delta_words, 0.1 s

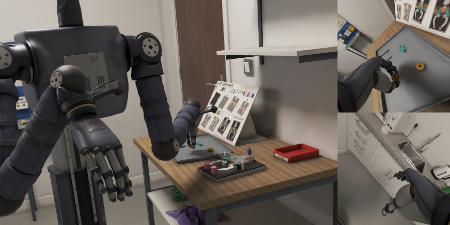R -138 262 634, 0 100 0, 60 0 -80, 96, tips 15 -12 123, 21 106 124, 4 106 125, -13 107 122, -28 104 102. L 65 474 1506, 0 100 0, 21 0 -98, 17, tips 15 -31 124, 24 -62 125, 6 -63 125, -10 -43 56, -22 -42 51. Base. Camera 524, -2 20 98, 100 9 0

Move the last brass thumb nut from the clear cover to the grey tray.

R right 0 L down 25 tipaway 0 close 15t502484495i498510497m500507497r500500500l501501500 B500500500
